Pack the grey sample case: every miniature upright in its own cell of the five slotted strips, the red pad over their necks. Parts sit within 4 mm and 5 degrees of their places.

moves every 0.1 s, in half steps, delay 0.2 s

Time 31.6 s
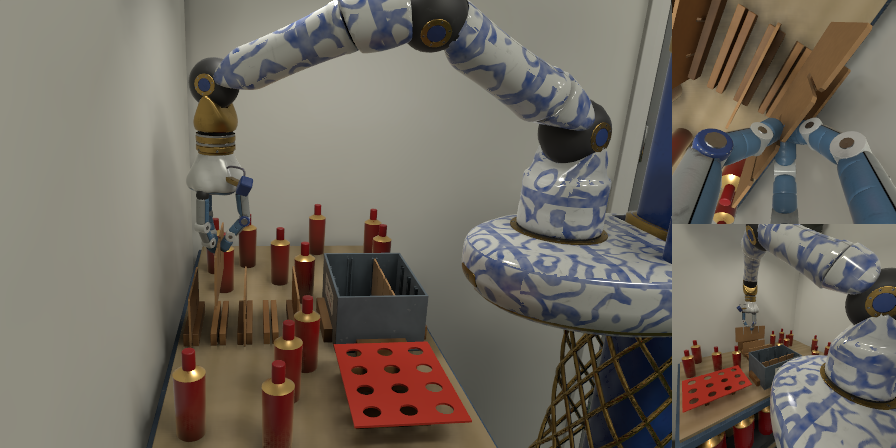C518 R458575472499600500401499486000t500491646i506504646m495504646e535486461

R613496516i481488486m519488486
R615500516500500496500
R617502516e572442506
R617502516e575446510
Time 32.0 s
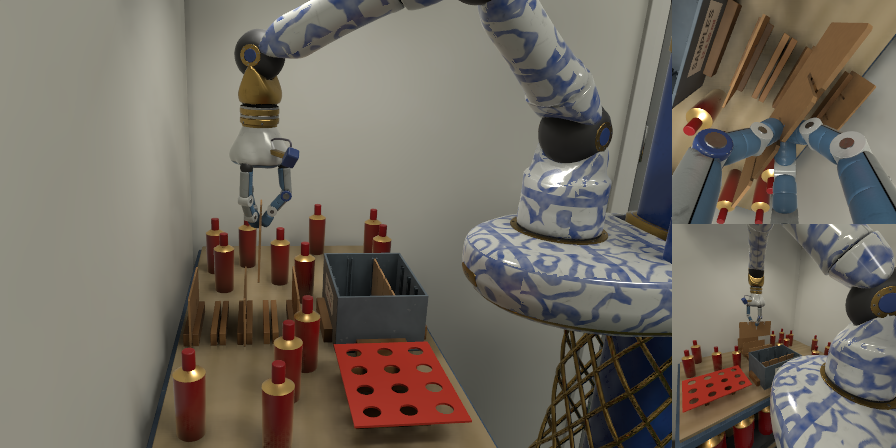C518 R477567475499600500401499487000t500491646i506504646m495504646e550470460

R615502514e573450518
R609502514502498496500
R585506511
R557510509
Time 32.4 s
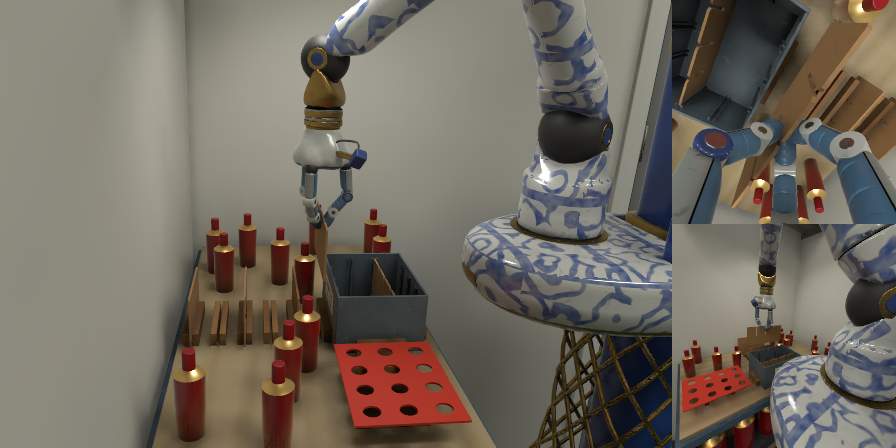C518 R501567478500600500401500487000t500491646i506504646m495504646e566458463

R528512504
R512512501
hold
hold
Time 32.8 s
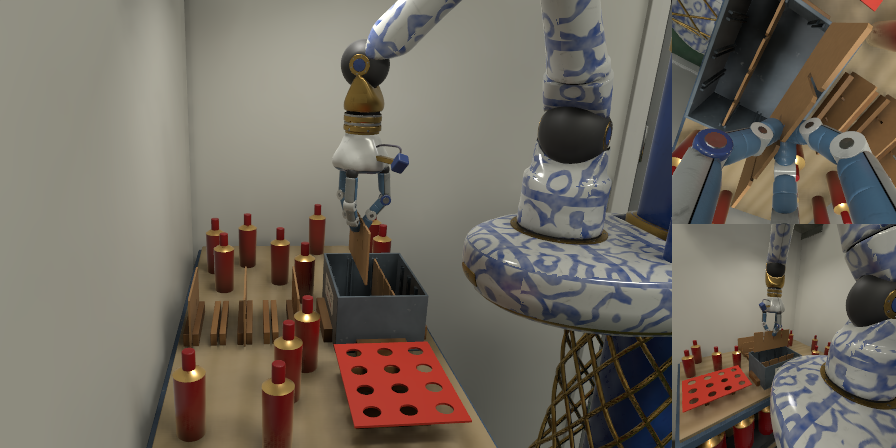C518 R514569480501600500401501486000t500491646i506504646m495504646e574453467

hold
hold
hold
R500508504
R500518506500498500500
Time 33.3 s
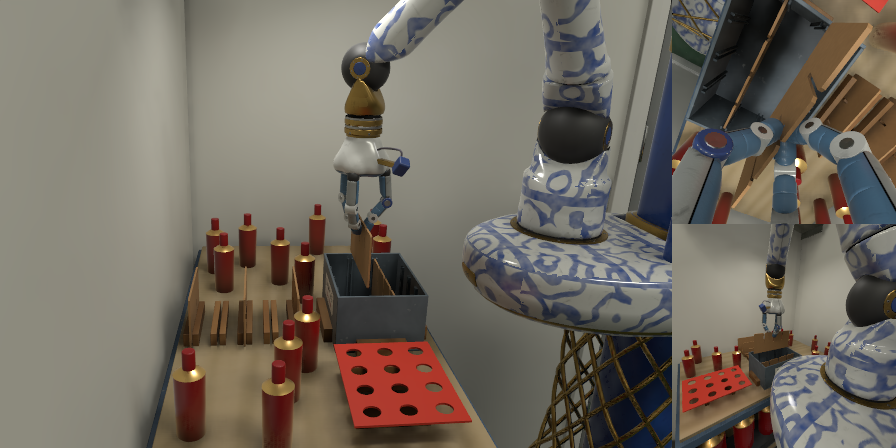C518 R514570480501600500401501486000t500491646i506504646m495504646e573453467

R500520504
R500514500
R500512500
R500512500
